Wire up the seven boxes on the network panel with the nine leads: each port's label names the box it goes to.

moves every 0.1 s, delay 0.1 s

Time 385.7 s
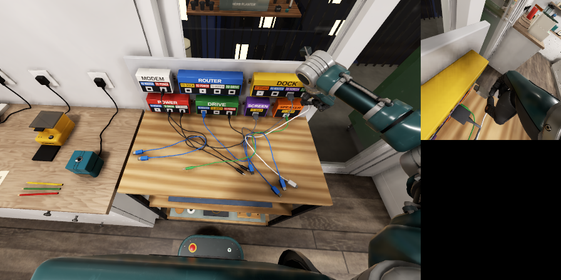C557 R595622367495599516600504504000t517537606i519552608m507545562r490543556l478542551e606571282 E503557

hold
R499499499
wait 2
R498499500
R497498502
R498498503
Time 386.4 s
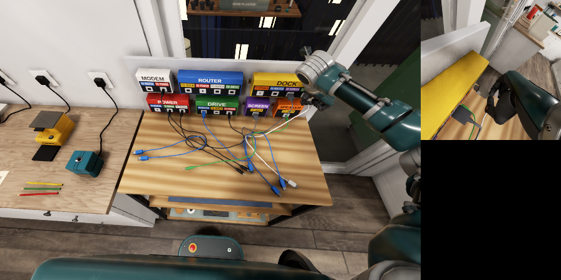C557 R595622367495599516600504504000t517537606i519552608m507545562r490543556l478542551e606571282 E503557

R499498502
R499498502t502509496i502491495
R499499499t502510494i502490493
hold
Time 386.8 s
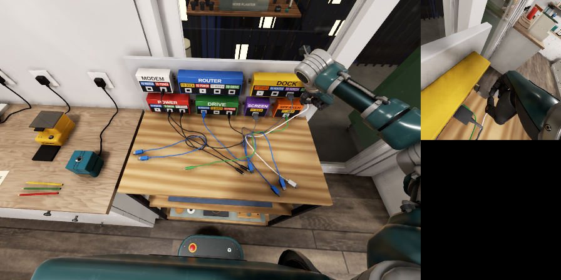C557 R595622368495599516600504504000t517537607i519552609m507545562r490543556l478542551e605571283 E503557

Rt502511494
hold
hold
hold
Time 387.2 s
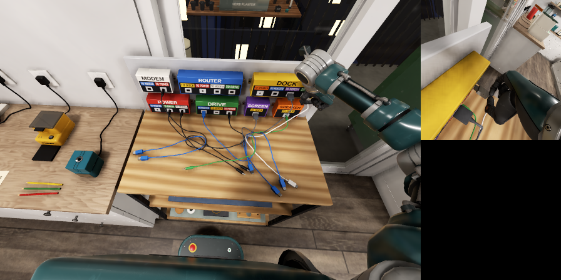C557 R595622368495599516600504504000t517537607i520552609m507545562r490543556l478542551e605571283 E503557

R498499496504500500500t502513493i502488492
R498500492507500500500t502514492i502486491
R499502490508500499500i503487491
R499502492508500499500t501509496i502492495
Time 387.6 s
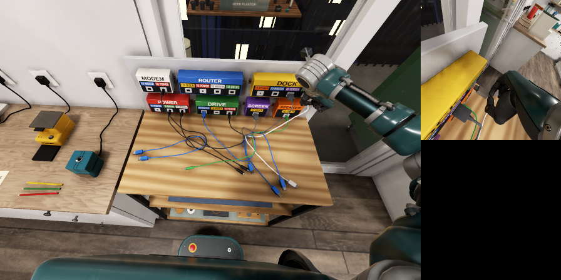C557 R595622366496597524600503504000t517537607i519552609m507545562r490543556l478542551e608572278 E503557

R498502495506500500500t501508496
R499502496503500500500
hold
R499500498
